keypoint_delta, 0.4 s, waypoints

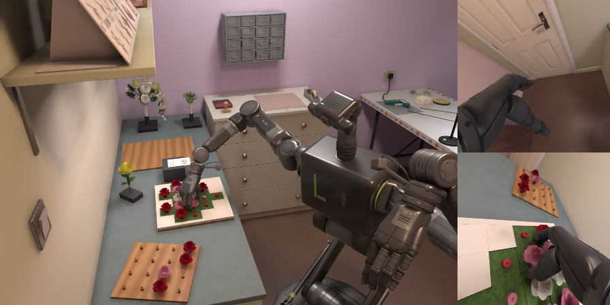R -181 938 1257, 0 100 0, -47 0 -88, 49, tips 15 13 125, 24 76 126, 7 76 125, -10 41 63, -22 39 57. L 301 553 523, 0 100 0, 74 0 67, 96, tips 15 12 123, 21 -106 124, 4 -106 125, -13 -107 122, -28 -104 102. Base. Camera 973, -1 48 88, 100 3 0

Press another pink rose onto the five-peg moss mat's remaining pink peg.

R501499500505501511493501488t500495500i499508500m500508501r500500503l501500501 L501501499500499501500499501 B500500500
